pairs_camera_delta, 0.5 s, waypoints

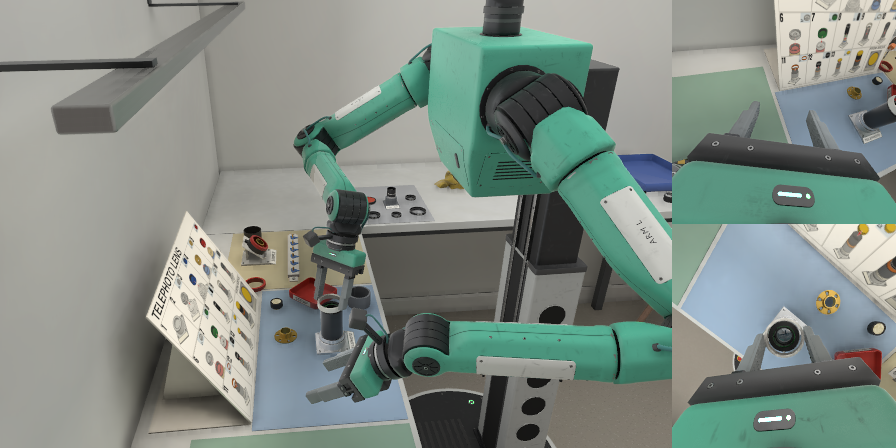R -12 165 1138, -17 96 20, -80 -26 54, 56. L -22 265 879, -76 40 51, 33 -43 84, 70. Base. Camera 776, -1 -90 -44

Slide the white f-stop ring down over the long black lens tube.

R: position x=+0 y=+8 z=+4 grip=-10 | L: position x=+0 y=+0 z=+0 | base forward=+0 left=+0 turn_left=+0.0
